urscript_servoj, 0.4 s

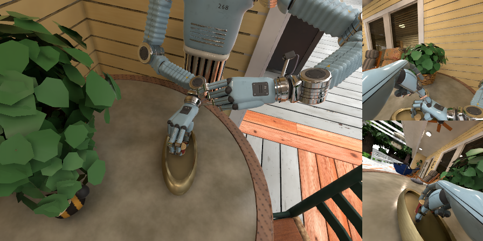R joints 25 13 -58 95 -44 -72 95, 521 40 757, 37 18 -91, 91 -25 33, 46, tips 16 58 127, 25 121 128, 6 121 127, -10 63 71, -21 61 62. L joints 48 77 -51 103 -26 44 137, 463 100 992, -40 -53 -75, -59 77 -23, 39, tips 17 -45 128, 16 -133 128, 7 -69 81, -10 -63 71, -21 -61 63. Torso joints 369. Camera 925 118 1372, -64 -15 -75, -30 95 7
servoj([0.4276, 0.2211, -1.0156, 1.6620, -0.7756, -1.2543, 1.6548]) # right
rq_move(145) # right
set_thumb([0.016, 0.058, 0.127]) # right
set_index([0.025, 0.121, 0.128]) # right
set_middle([0.006, 0.121, 0.127]) # right
set_ring([-0.010, 0.063, 0.071]) # right
set_little([-0.021, 0.061, 0.062]) # right
servoj([0.8352, 1.3416, -0.8919, 1.7921, -0.4539, 0.7634, 2.3935]) # left
rq_move(162) # left
set_thumb([0.017, -0.045, 0.128]) # left
set_index([0.016, -0.133, 0.128]) # left
set_middle([0.007, -0.069, 0.081]) # left
set_ring([-0.010, -0.063, 0.071]) # left
set_little([-0.021, -0.061, 0.063]) # left
set_torso([0.369])

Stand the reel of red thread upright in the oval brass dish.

servoj([0.4296, 0.2299, -0.9935, 1.7536, -0.7443, -1.3015, 1.5779]) # right
set_middle([0.006, 0.122, 0.127]) # right
set_ring([-0.009, 0.063, 0.072]) # right
set_little([-0.020, 0.061, 0.062]) # right
set_index([0.017, -0.133, 0.127]) # left
set_ring([-0.010, -0.064, 0.071]) # left
set_little([-0.020, -0.061, 0.062]) # left
